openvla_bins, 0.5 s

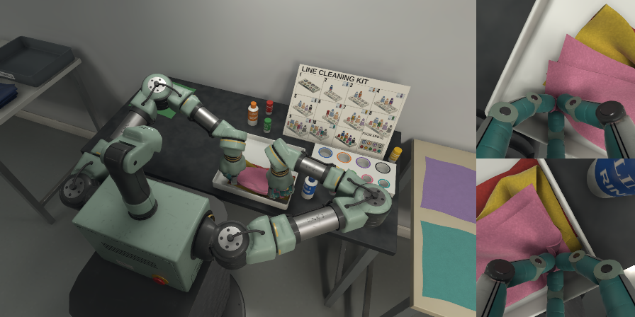R 149 124 1091, 10 58 81, 17 79 -59, 3, tips 0 -10 145, 8 4 144, -8 4 145. L -22 72 1134, -3 54 84, 78 -51 36, 3, tips 0 10 146, 8 -5 145, -8 -4 145. Base. Camera 946, 0 -65 -76

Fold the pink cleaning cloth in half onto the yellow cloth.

130 124 131 140 131 126 0 128 128 128 128 128 128 128 128 128 131 122 135 141 132 126 0 128 128 128 128 128 128 128 128 128 128 128 128
